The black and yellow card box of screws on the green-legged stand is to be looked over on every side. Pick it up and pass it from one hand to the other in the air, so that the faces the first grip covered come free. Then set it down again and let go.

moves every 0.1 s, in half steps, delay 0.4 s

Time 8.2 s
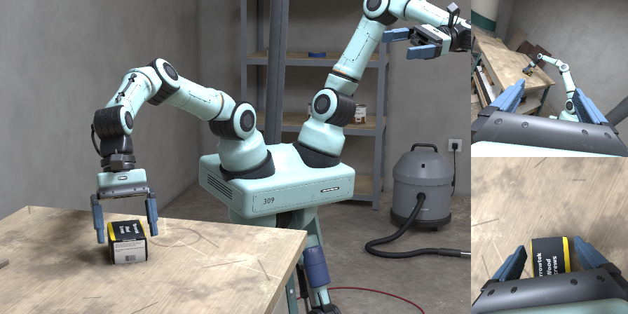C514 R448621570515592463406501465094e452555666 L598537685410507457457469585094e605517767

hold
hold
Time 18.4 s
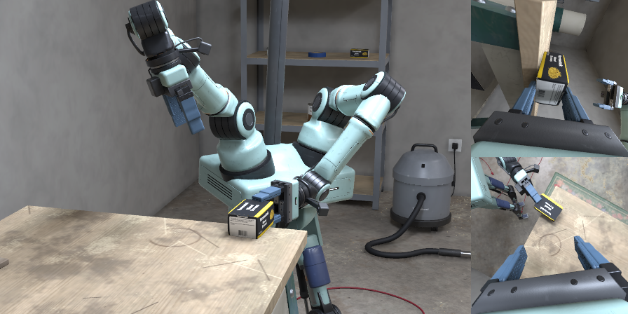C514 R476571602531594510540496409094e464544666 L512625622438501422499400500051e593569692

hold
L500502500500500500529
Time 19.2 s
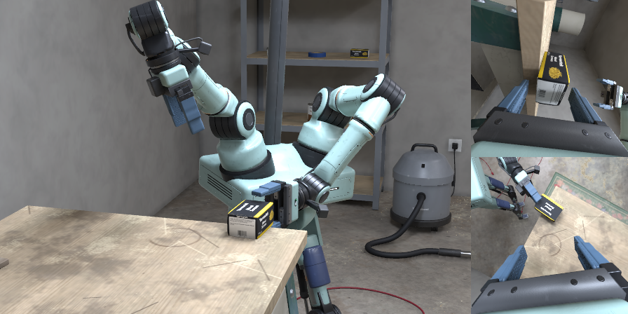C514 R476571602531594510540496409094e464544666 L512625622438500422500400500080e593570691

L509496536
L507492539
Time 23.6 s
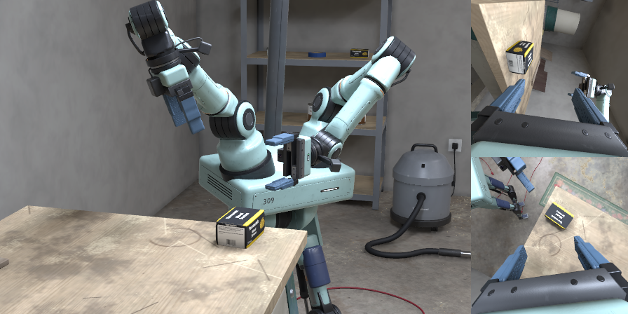C514 R476571602531594510540496409094e464543666 L519600631438500422500400500094e601547705

done
